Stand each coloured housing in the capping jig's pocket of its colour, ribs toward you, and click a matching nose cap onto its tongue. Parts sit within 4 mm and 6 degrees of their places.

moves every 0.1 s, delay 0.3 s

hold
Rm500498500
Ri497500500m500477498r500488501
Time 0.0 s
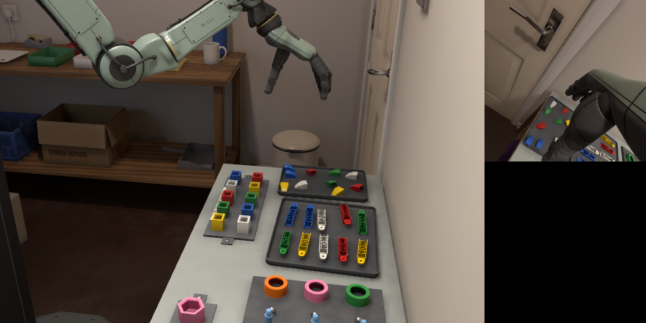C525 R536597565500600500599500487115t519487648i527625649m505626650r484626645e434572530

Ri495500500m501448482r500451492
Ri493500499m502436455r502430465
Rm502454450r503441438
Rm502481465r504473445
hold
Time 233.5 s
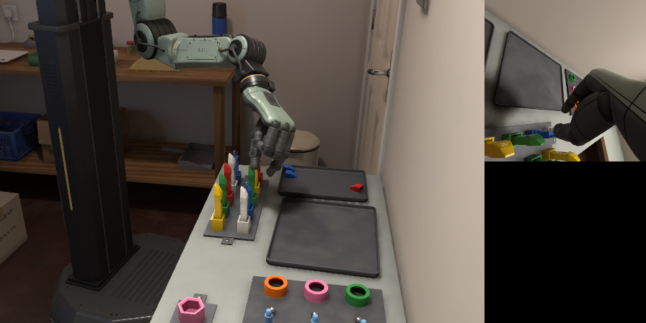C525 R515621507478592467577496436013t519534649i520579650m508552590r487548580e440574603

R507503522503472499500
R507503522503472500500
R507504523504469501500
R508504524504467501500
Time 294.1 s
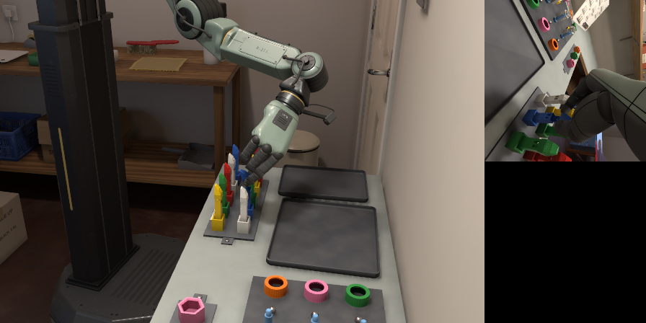C525 R508627502447584509482499402006t520540649i521575650m508554576r487552568e475554579

R501508500
R501506500
R501503499
hold
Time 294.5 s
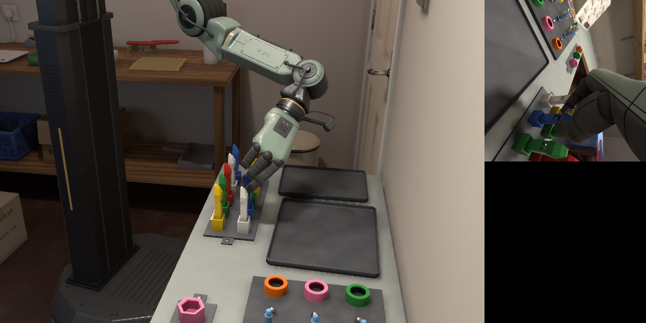C525 R509631502447584509482499402006t520540649i521575650m508554576r487552568e477553578

R500500500
hold
hold
R500500500499500499500t501506498i501494498
R499500500499500498500t500502500i500498500
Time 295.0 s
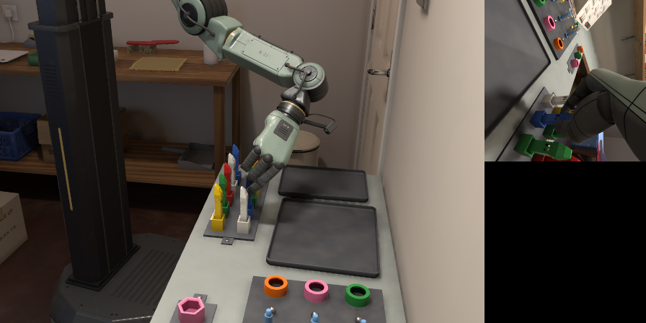C525 R509632502447585509482499402005t520540649i521575650m508554576r487552568e478552577

Rt500499500i500501500
hold
R500500500t500499500i500501500
Rt500499500i500501500
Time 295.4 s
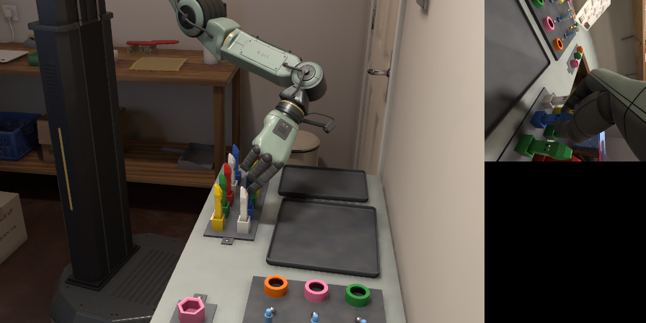C525 R509632502449586508482498402007t520539649i521575650m508554576r487552568e476554578

Rt500497500i499503500
R500498500
R500490500t500497500m500499503r500498503
R500483500t500498500i500499500m500498505r500499506
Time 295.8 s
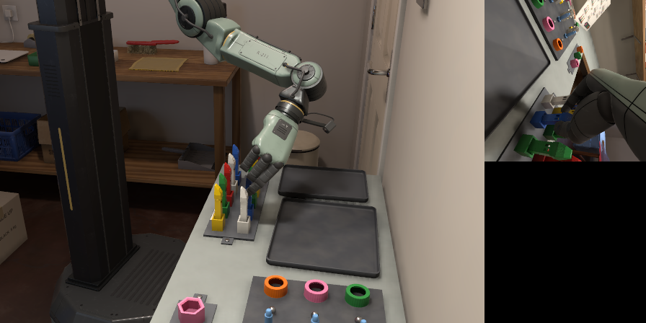C525 R509632502449586508482498402010t520537649i521577650m508554576r487552568e476554578

R499483501500500497500i500499500m500499509r500499506
R497486501499500492500m500501506r500499507
R495487501498500490500m500500504r500499505
R495487501498499489500m499500503r500498505
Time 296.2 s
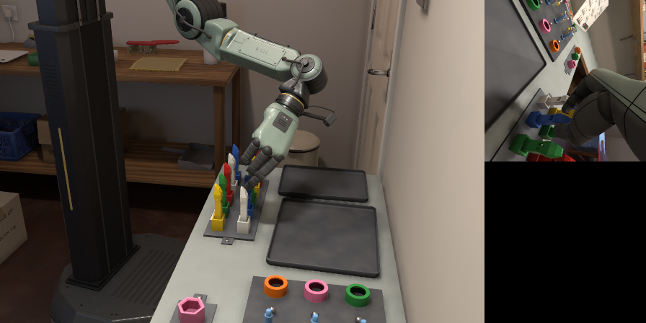C525 R509626502451587508482498402012t520534649i520578650m508552582r487551573e473556580

R495488501499499488500t500502500i500499500m499500505r500499503
R494489501498499485500t500505500i501495500
R492490501497499482500t500505500
R491491501497499480500t500505500i501495500
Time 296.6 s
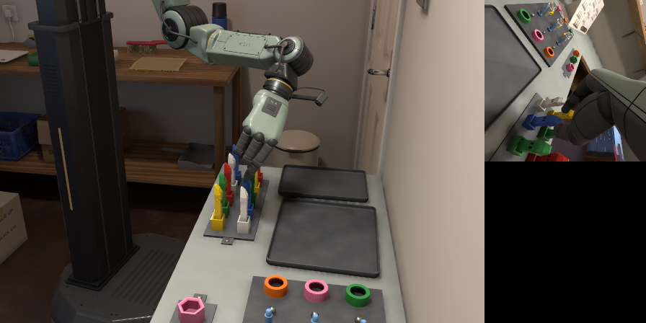C525 R507621502467594505483499402012t520534649i520578650m508552587r487548579e463564586

R492497501498499483500t499505500i500495500
R494507501498500488500t499505500i500495500
R498508500499500493500t500505500i500495500
R500504500t500505500i500495500
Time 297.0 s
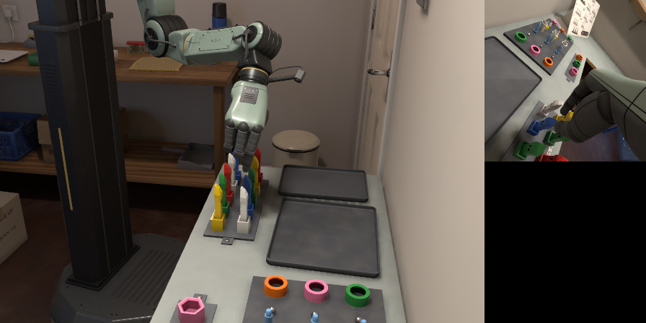C525 R505617502494600501484500401003t520541649i522572650m508553590r487549580e450571594

Rt500505500i500495500
Rt500505500i501494500
Rt501504499i501495499m500500499
Rt501512496i502488496m500499497r500500497
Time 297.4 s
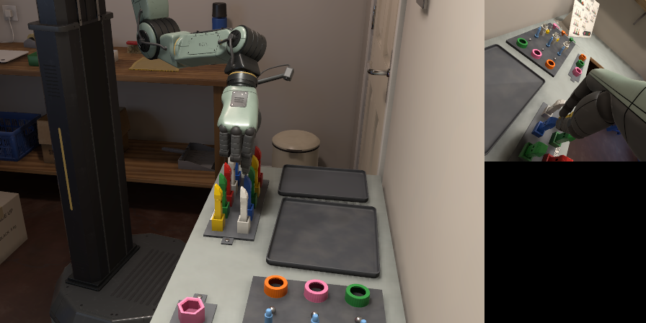C525 R505620502500600500485500401000t519547649i522566651m508553590r487549580e447572595

Rt501514495i502485495m500500496r500500496
Rt500506498i501494498m500500496
Rt501504499i501496499m501500496r500500497
R500502500t501504499i501497499m501500496r500500497
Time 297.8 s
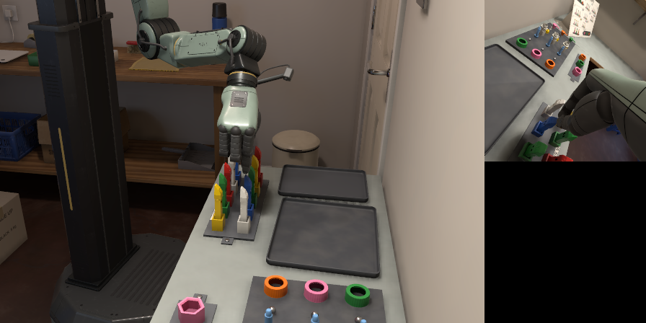C525 R505620502500600500484500401000t519549649i522563650m508552587r487549577e447572595

R499506500m500500497r500501497
R499510500
R499510500t500504498
R499507500
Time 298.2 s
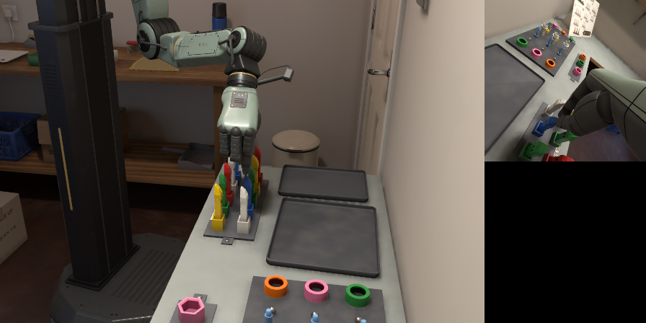C525 R505621502500600500485500401000t519549649i523564651m508553582r487549573e447572596

R499505500t501509497i501492497m500500501r500500501
Rt502516494i502485494m500500499r500500499
R500504501t502519493i503482493m500501497r500501497
Rm500500496
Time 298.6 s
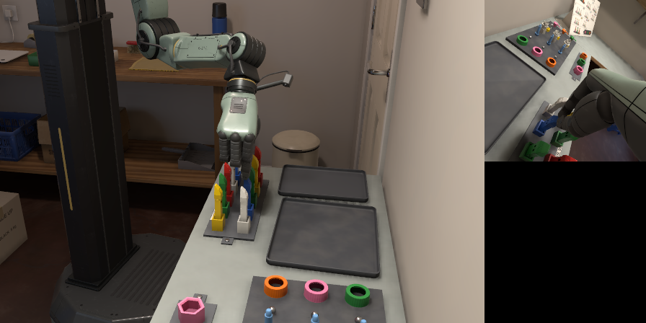C525 R504623502500600500484500401000t519549648i523563650m508553582r487550573e447572596

R499501501m500500497r500501497
R499493500m500501497r500501498
R493488496r500501498
R481489487t502518494
R471494481
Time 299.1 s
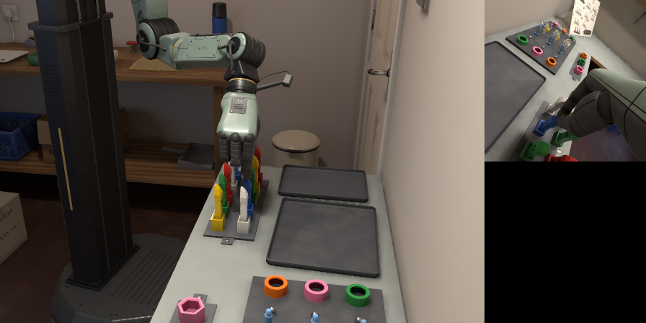C525 R504623502500600500484500401000t519550648i525562650m508553578r487551569e446572596

R469498479
R473503482
R484508489
R493511496
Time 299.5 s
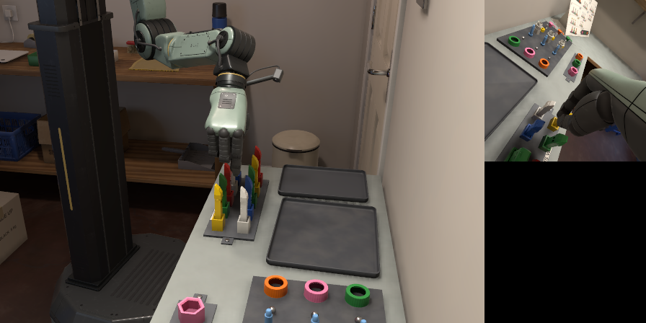C525 R495619496500600501484501401000t519550648i525562651m508554576r487552568e443572594

R498510499t502515494i500484494m500500499r500501499
R499508500t501507497i499492497m500501497r500501497
R500505500499500500500t501508497m500500499r500500499
Rt501510496i501490496m500499501r500499501
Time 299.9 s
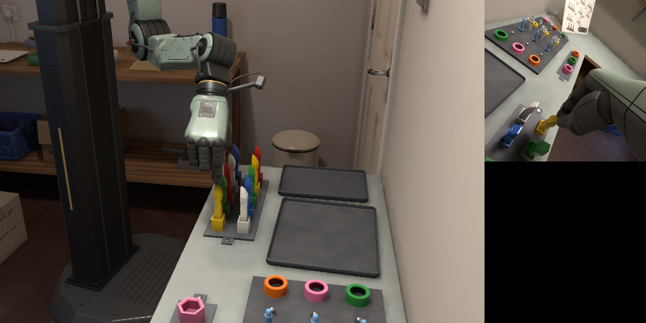C525 R489622491500600501485501401000t519550648i525562651m508554576r487552568e442572593

Rt501512496i501488496m500499503r500499503
Ri501489496m500499503r500499503
R499501501t501507499i500493498m500499504r500499503
R499495501t501506499i500495499m500499504r500499504
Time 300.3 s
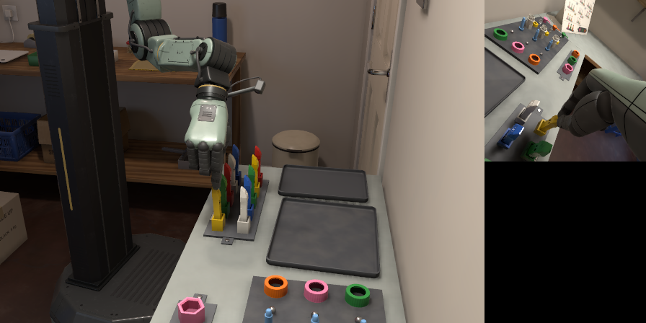C525 R489624491500600500485500401000t519549648i523563650m508554575r487552567e442572594

R499488502t502510498i501493498m500500504r500499504
R502487514t501503499i500499500m500500504r500499503
R506491529i500501500m500500505r500499504
R507496538m500499505r500499505
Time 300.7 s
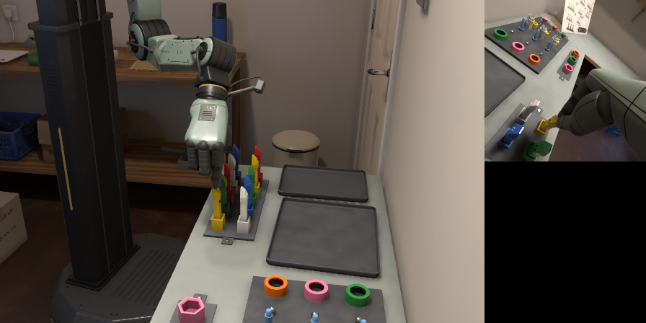C525 R489622492500600500484500401000t518548649i522562650m508553580r487550571e442573594

R507499541t501504499i500498499m500500504
R506501538i500499500m500500503
R506502533t501503499i500501500r500500502
R504506522i500501500m500500502
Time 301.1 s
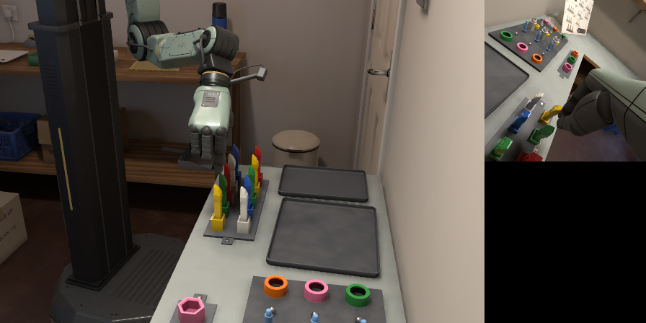C525 R491619505500600499484499401000t518547649i523562650m508552586r487549577e437575604

R502510511t501504499i500499500m500500501
R501511504
R500510501
R500506500t502507498i501495498m500500499r500500499
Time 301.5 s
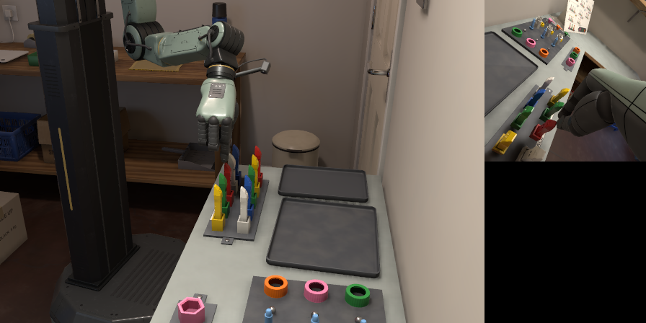C525 R493621517500600499484499401000t518547649i523561650m508552589r487549579e434576610

Rt502512497i501490497m500500497r500500497
Rt503519494i503483494m500500496r500500496
Rt503519493i503482493m500500496
Rt502507498i501493498m500500496r500500497
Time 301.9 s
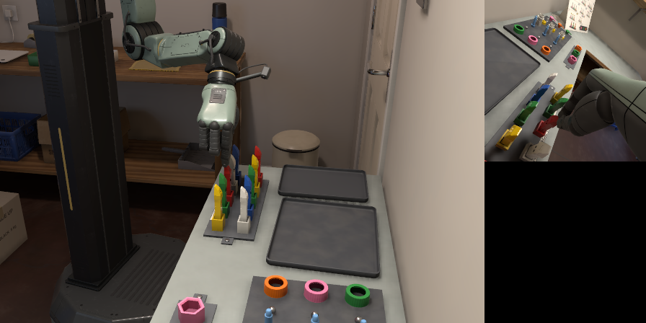C525 R493623518500600499484499401000t518548649i522563650m508552589r487549579e434576610

R499502501t502503499i500499499m500500498
R499495502t503509497i502492497
R501489506t502502500i500499500m500500502r500500502
R504489519i500501500m500500504r500500503
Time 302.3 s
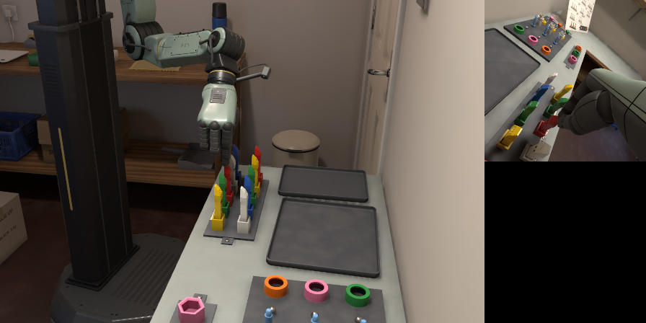C525 R493623517500600499484499401000t517549649i522562650m508553583r487549574e434576610

R505493533m500500504r500500504
R506497540m500500504r500500503
R507500541
R506501537r500500502
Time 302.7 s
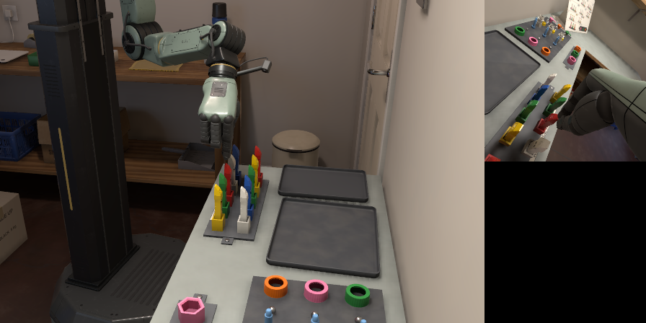C525 R494619524500600500484500401000t518547650i523561650m508552586r487549576e431577613

R505503530m500500501
R503508518
R502511508
R501511503
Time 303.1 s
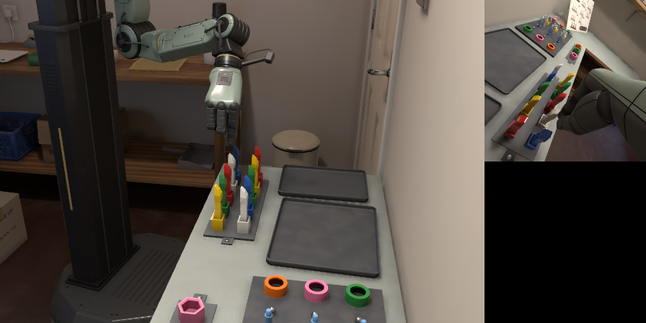C525 R496619541500600499484499401000t518547650i523561650m508552589r487549579e425577619

R500509501i500502501
Rt502510497i501495498m500500499r500500499
Rt502513497i501492498m500500497r500500497
Rm500500496r500500496
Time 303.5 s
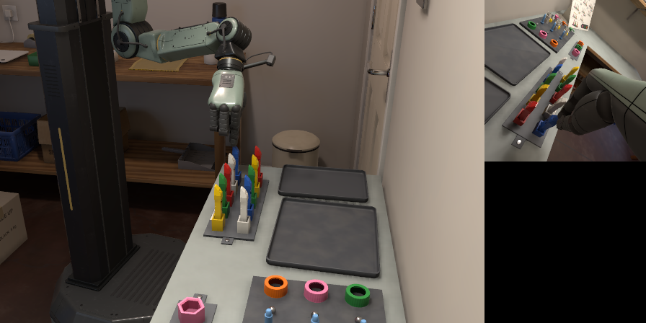C525 R497623544500600499484499401000t518546650i523561650m508552589r487549580e424577619

hold
R500502500t502505498i500498499m500500498
R500496500m500500501r500500501
R505490499t503506498i501495499
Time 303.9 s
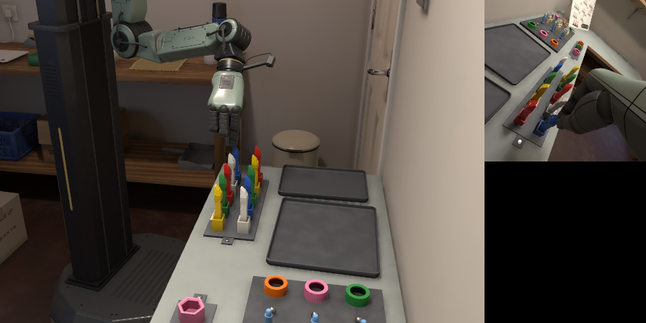C525 R497623544500600499484499401000t517548650i523562650m508552586r487549576e424577619

R518489496t503510497i502491497m501500500r500501500
R527493495t503511497i502490497m500500497r500501498
R529498496t502510497r500500497
R524503497i501490497m500500497r500500497
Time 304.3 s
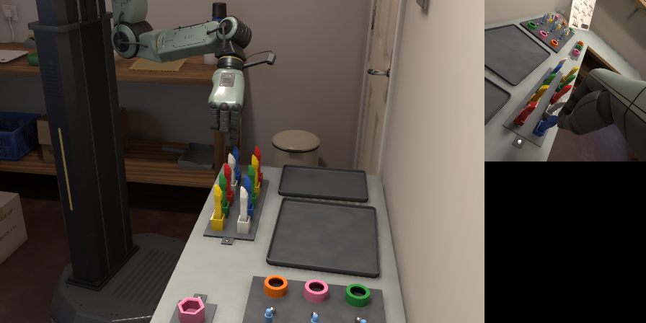C525 R499620544500600500484500401000t518549649i523563651m508552586r487549577e427577618

R514507498t502508497i500492497
R505510499t502505498i500495498
R500510500t502502499i499501500m500500503r500499503
R500507500t502503499i500503501m500500505r500499504
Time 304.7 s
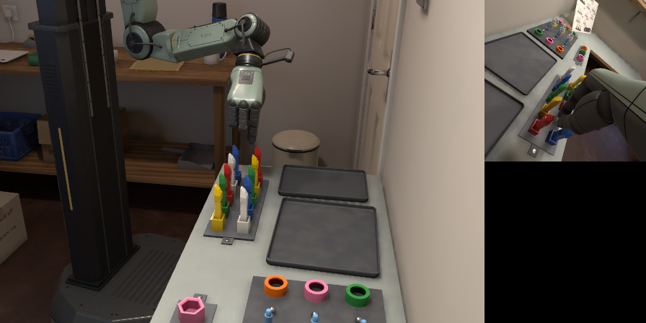C525 R510620543500600500484500401000t518549649i523562650m508552583r487549573e436576613

R500505500t502512497i501494498m500500503
Rm499500500r500501500
R499504500t503513497i501493498m500500498
Rr500500498
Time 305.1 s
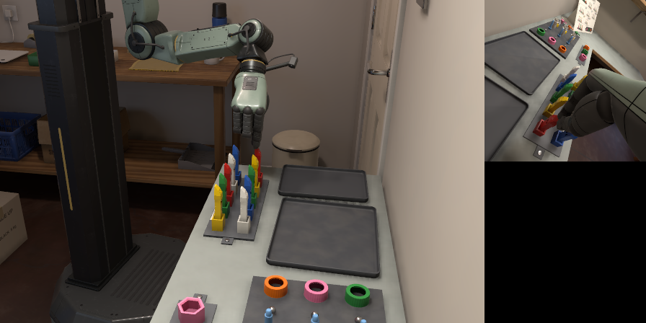C525 R511623542500600499484500401000t517546649i523560650m508552586r487548576e436576613

hold
R499499500m500500499r500500499
R499492500
R498489490t502503499i500499500m500500501r500500501
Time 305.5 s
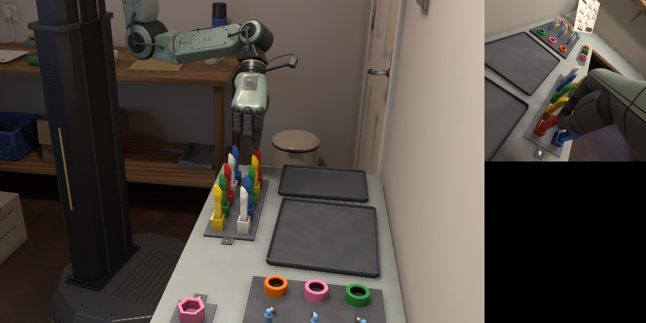C525 R511623542501600499484499401000t517548650i523561650m508552585r487549575e436576613

R497490477m500500503r500500503
R495495472t502505498i500496499
R495500473t503508498i501493498
R497505481m500500499r500500499
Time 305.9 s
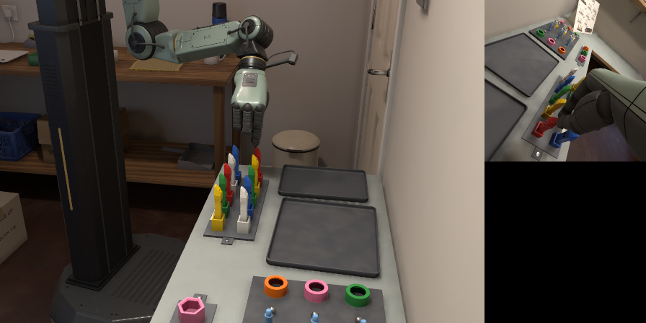C525 R510620539500600500485500401000t517548649i522563651m508552585r487549575e437576612

R499510491t502504499i500498499m500500499r500500499
R500510498m500500501r500500501
R500509500t502502499i500501500m500500502r500499502
R500506500i500501500m500500503
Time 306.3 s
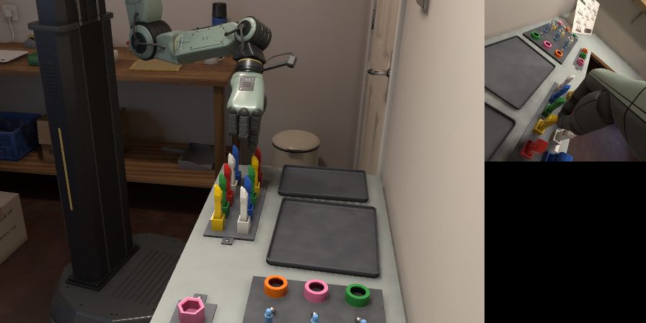C525 R509621529500600500485500401000t517548649i522562650m508552586r487549577e439576609

Rr500500502
hold
hold
R500496501t502504499i499503501
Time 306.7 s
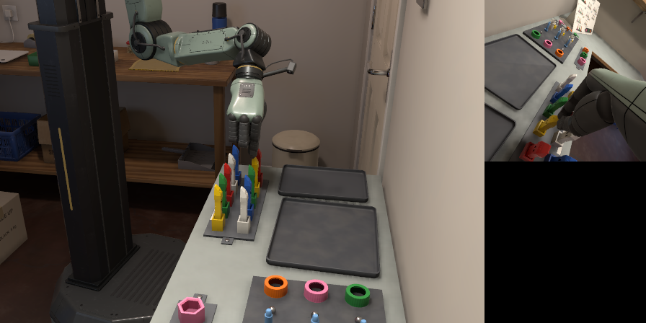C525 R509623529500600500484500401000t517546649i523560650m508552588r487548578e439576609

R499487501t502496500i498511502
R497478498t502485500i497521502
R493472494t502480500i498519500
R483474486t500483499i498518498
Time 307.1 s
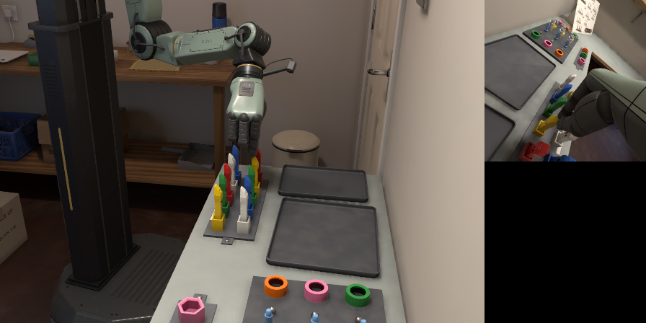C525 R509620529500600500484500401000t518546649i522563651m508552589r487549580e439576609

R473480479t500490499i499511498
R467484474i499507499
R464486472
R465488473
